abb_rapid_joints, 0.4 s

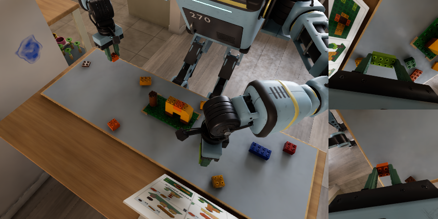R joints 134 71 -106 130 88 -83 -20, 403 -311 65, -1 0 -100, 98 -19 -1, 30. L joints 125 37 -94 86 90 -86 -17, 597 219 66, 0 0 -100, -91 -41 0, 62. Torso joints 265. Base. Camera 877 240 660, -49 -29 -82, -53 85 1
T_ROB_R: MoveAbsJ [134.4,70.7,-105.5,130.4,87.8,-83.0,-19.9], vmax, fine, tool0;
T_ROB_R: g_MoveTo 30.4;
T_ROB_L: MoveAbsJ [125.0,37.2,-93.7,85.6,89.7,-85.6,-17.2], vmax, fine, tool0;
T_ROB_L: g_MoveTo 62.4;
Set_torso [265.5];
Set_base [0.0,0.0,0.0];

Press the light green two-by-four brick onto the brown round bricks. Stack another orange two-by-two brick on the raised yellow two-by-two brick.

T_ROB_R: MoveAbsJ [134.2,70.7,-105.7,130.3,87.6,-82.8,-19.9], vmax, fine, tool0;
T_ROB_R: g_MoveTo 0.3;
T_ROB_L: MoveAbsJ [127.7,36.7,-93.7,86.7,91.8,-87.4,-19.9], vmax, fine, tool0;
T_ROB_L: g_MoveTo 52.4;
Set_torso [266.6];
